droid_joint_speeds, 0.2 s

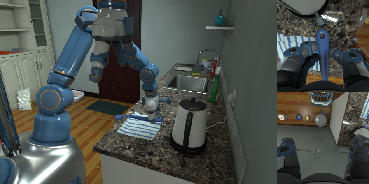R joints -36 27 15 64 -20 104 -42, 376 44 465, 0 0 -100, 0 100 0, 115, tips 0 -72 116, 15 70 117, -15 70 117. L joints 24 10 -2 118 -31 38 92, 379 391 150, 12 8 -99, 12 -99 -7, 19, tips 0 22 115, 15 -19 117, -15 -19 117. Torso joints 248. Camera 571 -297 551, -34 87 -36, 93 37 2

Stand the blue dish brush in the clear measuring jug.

[0.00, -0.01, 0.00, 0.01, 0.00, -0.01, 0.00, 0.00, 0.000, 0.000, 0.000, 0.000, 0.000, 0.000, 0.000, 0.000, 0.000, 0.14, -0.32, -0.11, -0.18, 0.09, -0.13, -0.14, 0.96, 0.000, 0.000, 0.000, 0.000, 0.000, 0.000, 0.000, 0.000, 0.000, 0.000]
